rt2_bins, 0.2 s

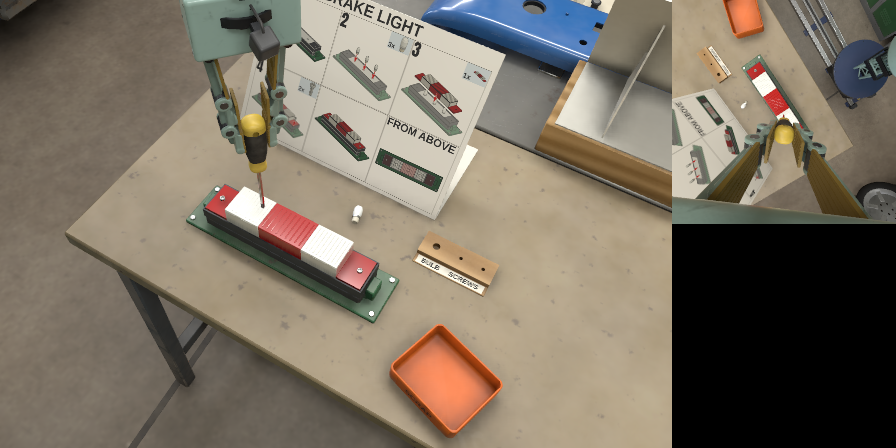R 720 -148 273, 0 0 -100, -75 66 0, 30. Camera 286 -509 890, 49 26 -83, 51 -86 3

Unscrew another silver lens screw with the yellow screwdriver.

0 128 117 128 128 128 64 224
